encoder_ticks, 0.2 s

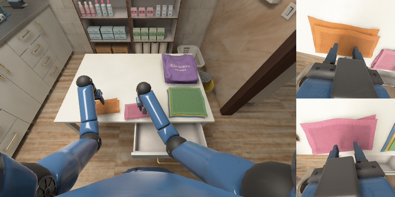R joints -29 24 85 -3 -105 15, 530 20 862, 8 -1 -100, 22 -98 3, 48. L joints 14 24 87 1 -107 -7, 570 338 866, 7 0 -100, 12 -99 1, 49. Torso joints 667. Base. Head 0 55. Camera 103 0 1582, 57 0 -82, 0 -100 0
1720,2319,3020,2016,849,2223,48,2212,2317,3034,2059,836,1967,49,667,0,0,2048,2046,2673

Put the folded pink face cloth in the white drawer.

1719,2359,2952,2026,865,2274,48,2215,2320,3024,2058,838,1970,49,667,0,0,2048,2046,2673
